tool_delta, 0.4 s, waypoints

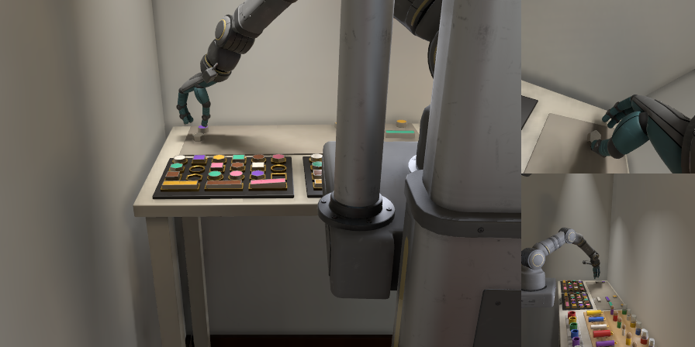R -149 377 1101, 0 100 0, -84 0 54, 33, tips 13 17 105, 18 62 106, 3 62 106. Base. Camera 430, -1 42 91, 100 2 0

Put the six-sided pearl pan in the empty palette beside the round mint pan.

R493504503499499502501t500500500i500500500m500500500 B500500500
